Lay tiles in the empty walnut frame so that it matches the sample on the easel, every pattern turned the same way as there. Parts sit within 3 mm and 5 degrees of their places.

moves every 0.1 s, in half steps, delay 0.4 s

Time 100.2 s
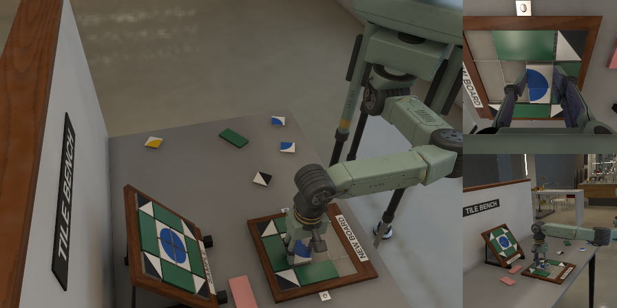C543 R548712381500600500403501474047e632656412

hold
R500502500500500500510
R500502500500500500508
hold
hold
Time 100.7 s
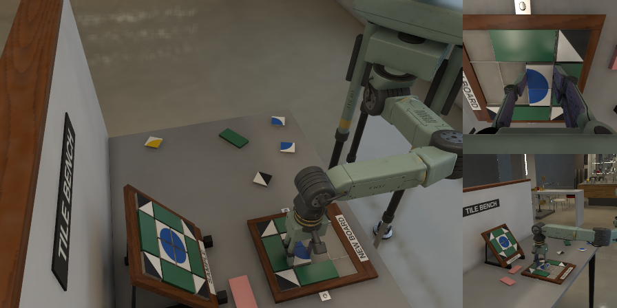C543 R548712381500600500403500474047e632656412

hold
hold
R500490500
R499478502500502500508
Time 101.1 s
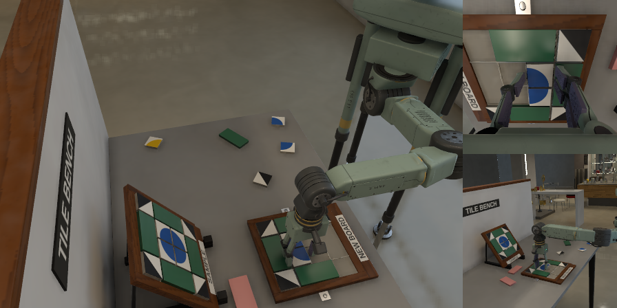C543 R548713381500600500403500474056e633656412

R495470513495508502500
R491468526489514507500
R485468548483516513500
R480472567477516517500
R476478579474512520500
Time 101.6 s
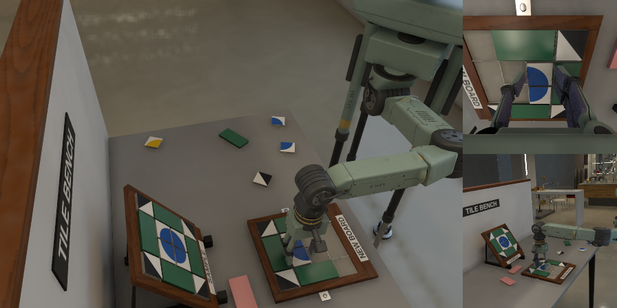C543 R548709381500600500403500475057e633654413

R475484582473510522500
R475488582476516521500e529492508
R475492580481522517500
R475496580489528507500
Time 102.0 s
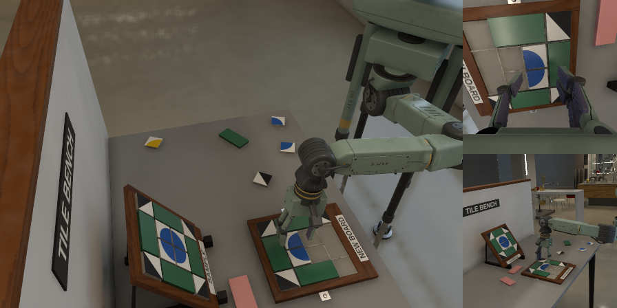C543 R544703393489598485402487488064e642648416

R477498581497532497500
R477500583507530487500
R479502584516524480500
R478504586522516474500
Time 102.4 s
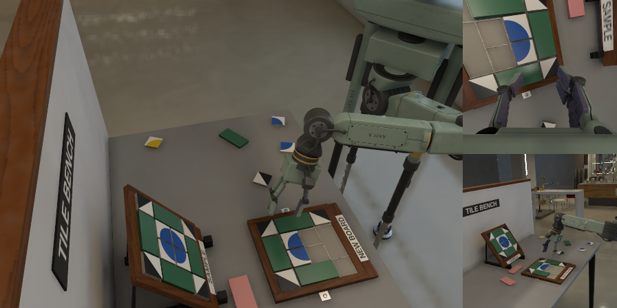C543 R539701411472592471404472504064e645646417

R477506587523510472500e409514489
R478510586520514473500e405536487
R481516578518518474500e415528495
R485520560511518481500
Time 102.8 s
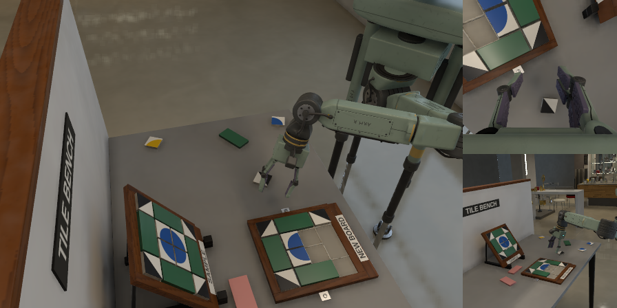C543 R534701429477596482404482522064e632644416

R490522539507516487500
R495522520504510495500
R498520506
R500514500
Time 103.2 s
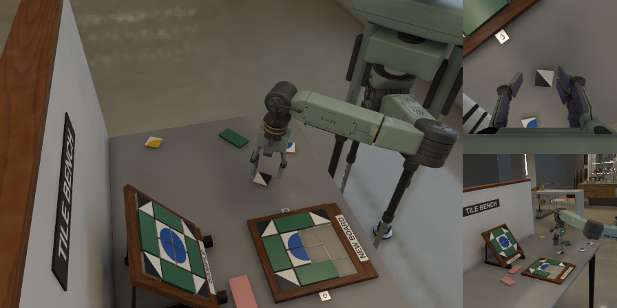C543 R529703448496600498405497532064e614649415

R501506498500500500500
hold
R500500500
hold
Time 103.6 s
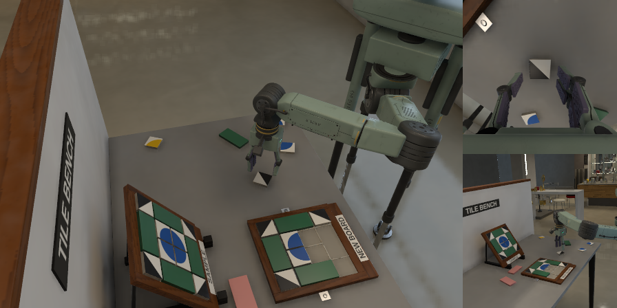C543 R529708451500600500407500538064e611651415

hold
R500520500500500500493
R498538499500502500500
R498538499
R500528500
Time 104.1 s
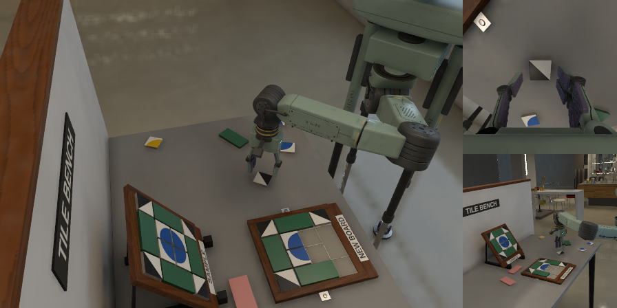C543 R529708451500600500407500538064e611652414

R500516500
R500508500500500500485
R500504500
R500502500
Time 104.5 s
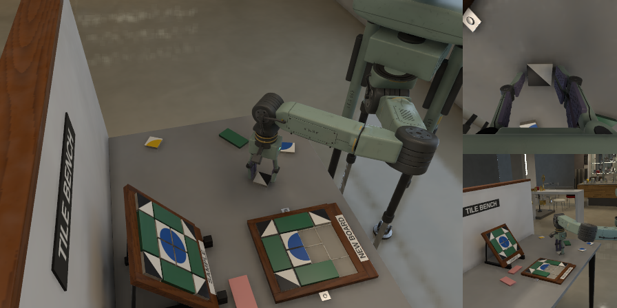C543 R528716451500600500408500539057e611655414

hold
hold
R500492500500500500493
R501482498499500502504
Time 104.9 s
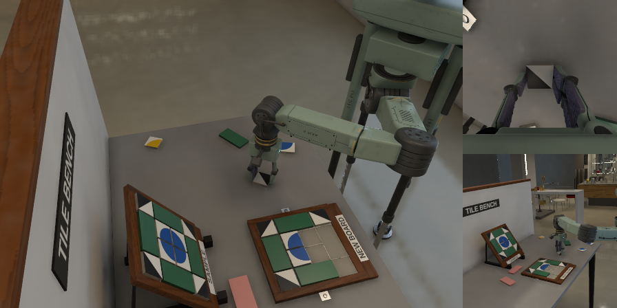C543 R528717451500600500408500539048e610655414

R506468489498508506500
R515456476495516509500
R527456454488520515500
R539460433482522519500
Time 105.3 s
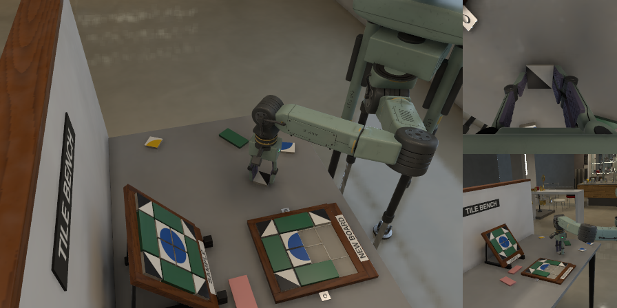C543 R528715451500600500408500539047e611654414

R547468423478522520500e603506498
R548474419474522518500
R548482419473520516500
R547486421471520509500
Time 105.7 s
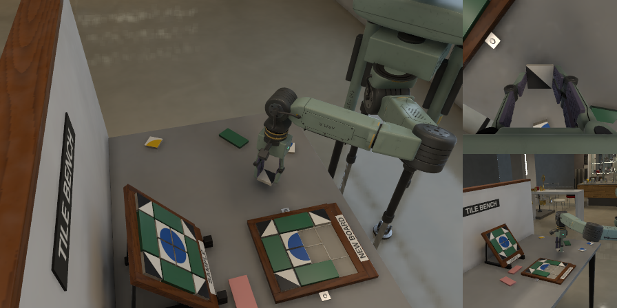C543 R534706442488599492415494552047e625652413

R550490420474524501500
R547492421479526494500
R549494422484528486500
R551496423490528480500
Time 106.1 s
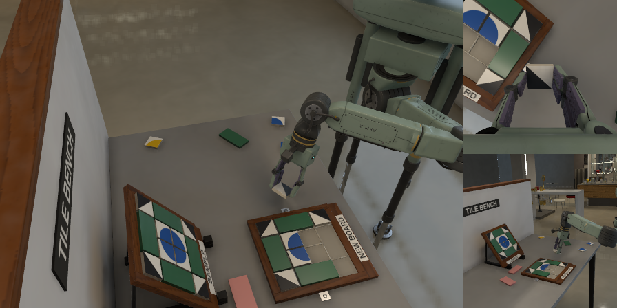C543 R545702423474593476425497566047e647654415

R551498423501526475500
R551502423510522472500
R551504423518520474500
R552506421521520476500
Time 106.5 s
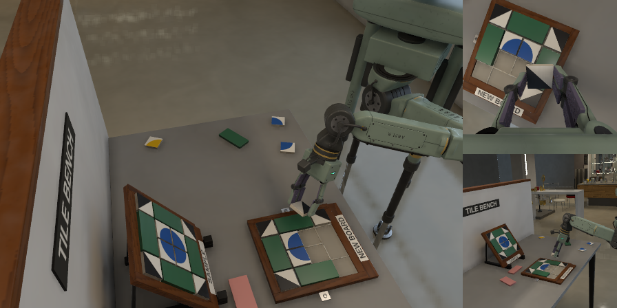C543 R556700406477592470441511580047e659656419

R554510421524520479500
R549514428523520483500
R541520440517520487500
R526524458509518493500
